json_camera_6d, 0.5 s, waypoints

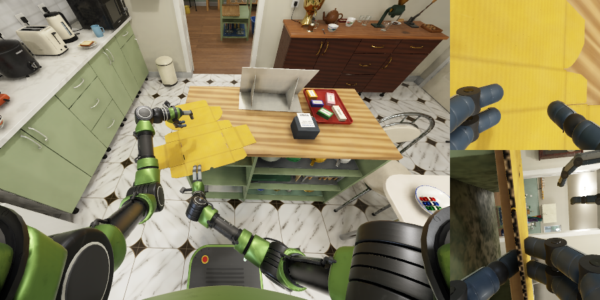R -139 93 845, -12 -81 58, 0 -58 -81, 0, tips 0 -9 145, 12 6 145, -12 6 146. L -202 -159 889, 37 7 93, 82 -50 -29, 39, tips 0 28 146, 12 -27 147, -12 -28 147. Base. Head 0 54. Camera 745, 0 -58 -81
{"right": {"position": [-0.139, 0.093, 0.845], "rotation": [-0.993, 0.099, -0.071, 0.000, -0.580, -0.814], "gripper": 0.000, "thumb": [0.000, -0.009, 0.145], "index": [0.012, 0.006, 0.145], "middle": [-0.012, 0.006, 0.146]}, "left": {"position": [-0.202, -0.159, 0.889], "rotation": [-0.438, -0.866, 0.242, 0.818, -0.495, -0.291], "gripper": 0.039, "thumb": [0.000, 0.028, 0.146], "index": [0.012, -0.027, 0.147], "middle": [-0.012, -0.028, 0.147]}, "base": [0.000, 0.000, 0.000], "head": [0.001, 0.949]}

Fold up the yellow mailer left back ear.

{"right": {"position": [-0.139, 0.093, 0.845], "rotation": [-0.993, 0.097, -0.068, 0.000, -0.581, -0.814], "gripper": 0.000, "thumb": [0.000, 0.004, 0.139], "index": [0.012, -0.002, 0.142], "middle": [-0.012, -0.004, 0.141]}, "left": {"position": [-0.349, -0.124, 0.881], "rotation": [-0.444, -0.895, 0.044, 0.890, -0.446, -0.094], "gripper": 0.021, "thumb": [0.000, 0.021, 0.144], "index": [0.012, -0.020, 0.145], "middle": [-0.012, -0.020, 0.146]}, "base": [0.000, 0.000, 0.000], "head": [0.001, 0.949]}
